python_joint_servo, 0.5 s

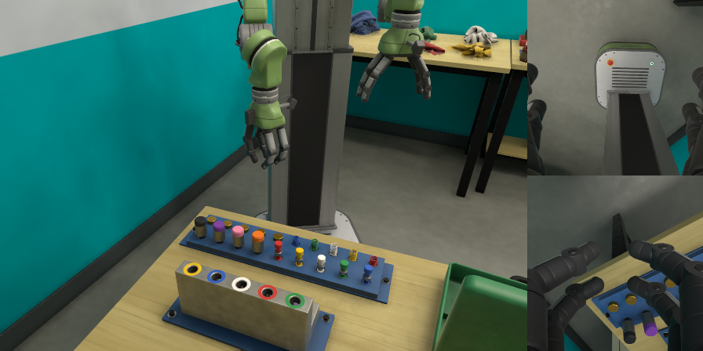R joints 1 -25 43 87 132 131 98, 398 -204 139, 1 1 -100, 84 55 1, 22, tips 18 -19 146, 18 19 146, -18 19 146, -18 -19 146. L joints -18 -48 91 71 115 153 -137, 372 102 284, 0 0 -100, 0 -100 0, 126, tips 18 74 147, 18 -74 147, -18 -74 147, -18 74 147. Torso joints 784. Base. Camera 1235 -286 595, -85 8 -51, 9 100 -1
right.servo_j([0.018, -0.437, 0.745, 1.516, 2.309, 2.293, 1.707])
right.gripper.move(0.022)
right.move_thumb(0.018, -0.019, 0.146)
right.move_index(0.018, 0.019, 0.146)
right.move_middle(-0.018, 0.019, 0.146)
right.move_ring(-0.018, -0.019, 0.146)
left.servo_j([-0.310, -0.832, 1.589, 1.247, 2.011, 2.678, -2.391])
left.gripper.move(0.126)
left.move_thumb(0.018, 0.074, 0.147)
left.move_index(0.018, -0.074, 0.147)
left.move_middle(-0.018, -0.074, 0.147)
left.move_ring(-0.018, 0.074, 0.147)
torso.move(0.784)
base.move(0.000, 0.000, 0.000)

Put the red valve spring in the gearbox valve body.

right.servo_j([0.018, -0.443, 0.748, 1.522, 2.307, 2.296, 1.706])
right.gripper.move(0.023)
right.move_index(0.018, 0.020, 0.146)
left.servo_j([-0.311, -0.842, 1.592, 1.256, 2.010, 2.680, -2.391])
base.move(0.116, 0.026, 0.187)
